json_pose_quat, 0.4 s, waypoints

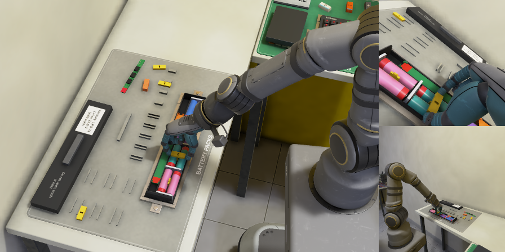R 425 -26 27, 4 20 -98, 98 -17 0, 20, tips 13 17 104, 13 61 105, 5 38 53. Base. Camera 339 671 1049, 5 -60 -80, -99 -11 1
{"arm": {"position": [0.425, -0.026, 0.027], "rotation": [0.064, -0.762, -0.639, -0.080], "gripper": 0.020, "thumb": [0.013, 0.017, 0.104], "index": [0.013, 0.061, 0.105], "middle": [0.005, 0.038, 0.053]}, "base": [0.000, 0.000, 0.000]}

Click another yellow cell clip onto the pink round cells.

{"arm": {"position": [0.425, -0.026, 0.051], "rotation": [0.064, -0.762, -0.639, -0.081], "gripper": 0.026, "thumb": [0.013, 0.012, 0.104], "index": [0.013, 0.065, 0.105], "middle": [0.005, 0.036, 0.060]}}
